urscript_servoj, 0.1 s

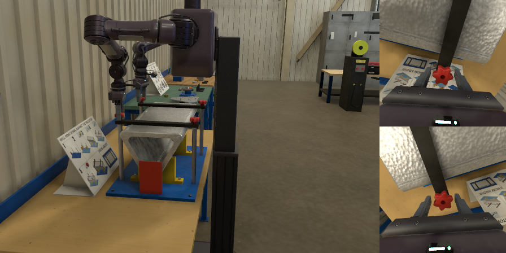R joints 98 79 -117 111 -71 -6 -47, 383 -385 318, 0 0 -100, 22 98 0, 59. L joints 93 15 -112 105 -69 -3 8, 384 16 314, -1 0 -100, -16 99 0, 59. Torso joints 932. Base. Camera -123 1587 715, 11 -96 -27, -99 -12 2
servoj([1.7024, 1.3840, -2.0421, 1.9378, -1.2397, -0.0992, -0.8169]) # right
rq_move(119) # right
servoj([1.6154, 0.2597, -1.9493, 1.8312, -1.2019, -0.0481, 0.1416]) # left
rq_move(119) # left
set_torso([0.932])
set_base([0.000, 0.000, 0.0000])

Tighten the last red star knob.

servoj([1.7207, 1.3740, -2.0815, 1.9282, -1.2177, -0.0977, -1.3165]) # right
servoj([1.5832, 0.2607, -1.9299, 1.8207, -1.2254, -0.0772, 0.5254]) # left
set_torso([0.937])
set_base([0.000, 0.000, 0.0001])
